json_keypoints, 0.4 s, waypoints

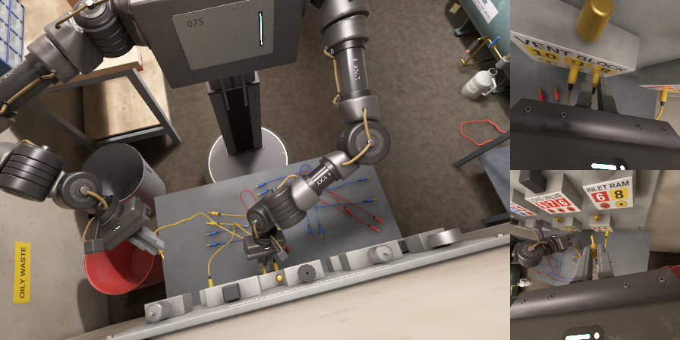R 533 -269 393, 54 41 -74, 33 -91 -26, 10. L 626 -41 158, 59 -17 -79, 0 -98 21, 10. Base. Camera 649 -33 1078, -33 4 -94, 22 97 -4
{"right": {"points": [468.6, -317.8, 481.8, 528.2, -255.3, 397.0, 538.2, -282.6, 389.3]}, "left": {"points": [555.6, -20.7, 252.8, 626.4, -55.4, 161.0, 626.3, -25.6, 154.8]}, "base": [0.0, 0.0, 0.000]}

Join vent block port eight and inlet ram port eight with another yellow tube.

{"right": {"points": [472.3, -317.4, 480.2, 533.3, -259.5, 393.9, 540.0, -277.8, 388.7]}, "left": {"points": [552.2, -20.9, 253.5, 623.1, -50.8, 160.8, 623.1, -31.0, 156.6]}, "base": [0.6, 0.0, 0.001]}
